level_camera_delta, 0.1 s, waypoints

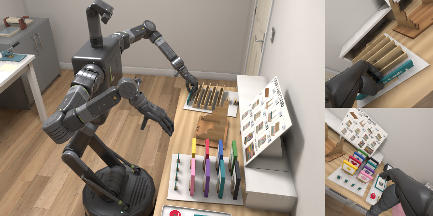R -31 766 957, 0 100 0, 99 0 -16, 96, tips 15 -12 123, 21 106 124, 4 106 125, -13 107 122, -28 104 102. L 185 1078 1745, 0 100 0, -96 0 29, 1, tips 15 -38 124, 24 -55 126, 6 -55 125, -10 -40 61, -21 -40 55. Base. Camera 1128, -1 57 82, 100 1 0

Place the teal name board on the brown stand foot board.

R500500500500500500500t500500500i500500500m500500500r500500500l500500500 L500467490500499500499t501488496i498507497m500505497r500499497l500501499 B500500500
